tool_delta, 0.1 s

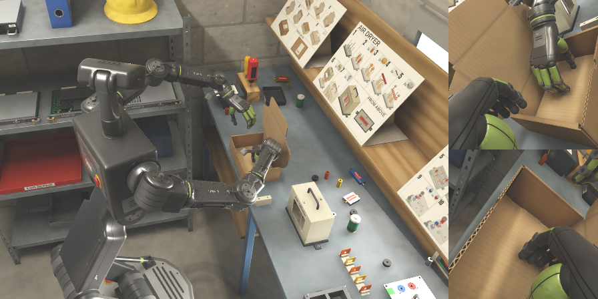R 195 1254 1292, 1 100 0, -18 0 98, 59, tips 18 8 124, 21 81 125, 5 83 125, -12 85 122, -28 87 109. L 129 1158 1452, 22 96 -15, -78 27 57, 60, tips 15 -10 124, 20 -85 125, 4 -84 125, -13 -85 122, -27 -87 109. Base. Camera 2121, 3 67 74, 100 -4 0

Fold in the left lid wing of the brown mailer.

R499496514500500500500t498502500i500502501m500501500r500500500 L491502497506503484499t500500500i500500500m500500501r500499500l500500500 B500500500
